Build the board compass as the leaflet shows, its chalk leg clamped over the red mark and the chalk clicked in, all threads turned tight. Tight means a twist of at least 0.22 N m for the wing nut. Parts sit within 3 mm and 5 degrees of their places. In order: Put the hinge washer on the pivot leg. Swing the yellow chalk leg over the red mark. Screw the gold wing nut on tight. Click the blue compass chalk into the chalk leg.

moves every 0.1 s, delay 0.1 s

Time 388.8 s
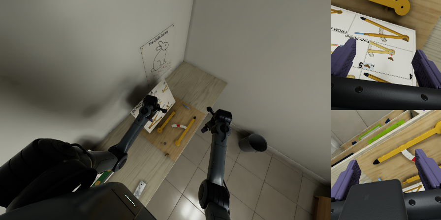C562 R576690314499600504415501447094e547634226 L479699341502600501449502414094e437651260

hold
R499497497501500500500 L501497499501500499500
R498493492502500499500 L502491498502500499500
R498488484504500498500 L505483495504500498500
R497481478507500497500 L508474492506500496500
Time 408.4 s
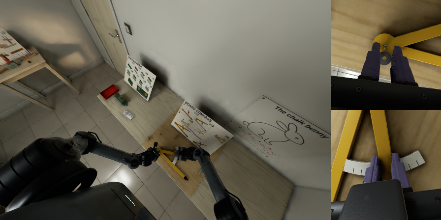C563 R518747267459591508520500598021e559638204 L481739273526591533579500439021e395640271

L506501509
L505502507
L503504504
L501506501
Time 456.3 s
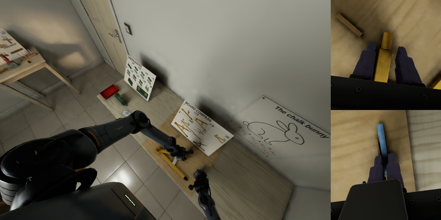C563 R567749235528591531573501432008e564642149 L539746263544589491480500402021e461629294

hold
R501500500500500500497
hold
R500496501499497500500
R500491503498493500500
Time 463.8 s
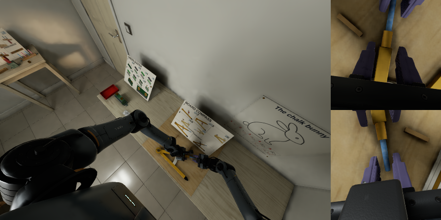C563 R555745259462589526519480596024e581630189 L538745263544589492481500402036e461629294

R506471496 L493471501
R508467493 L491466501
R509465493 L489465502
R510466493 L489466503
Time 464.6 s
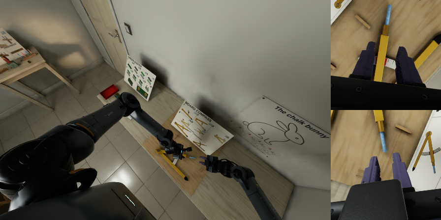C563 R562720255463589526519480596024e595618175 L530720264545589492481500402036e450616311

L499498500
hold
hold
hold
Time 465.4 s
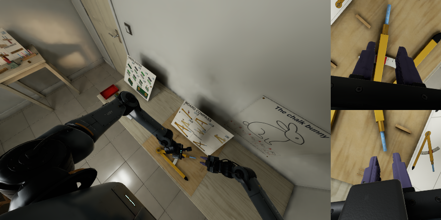C563 R562719255462589526519480596024e596617174 L530719265544589491481500402036e449615312

hold
hold
hold
hold
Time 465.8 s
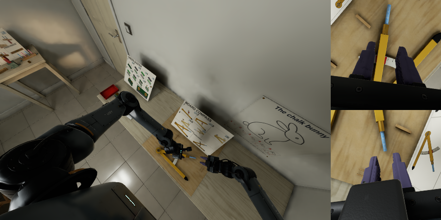C563 R562719255462589526519480596024e596617174 L530719265544589491481500402036e449615312

done
